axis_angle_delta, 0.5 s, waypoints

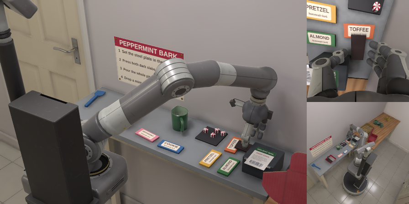R 547 -400 66, 2 11 -99, 100 4 2, 60, tips 0 -42 176, 30 40 178, 0 40 178, -30 41 178. Camera -762 -854 1049, 71 49 -51, 55 -84 -5

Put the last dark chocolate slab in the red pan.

position: 0.3 -0.2 -4.0; rotation: -0.69 -0.08 0.72 0.1; gripper: 5.9; thumb: 0.0 0.0 0.0; index: 0.0 0.0 0.0; middle: 0.0 0.0 0.0; ring: 0.0 0.0 0.0
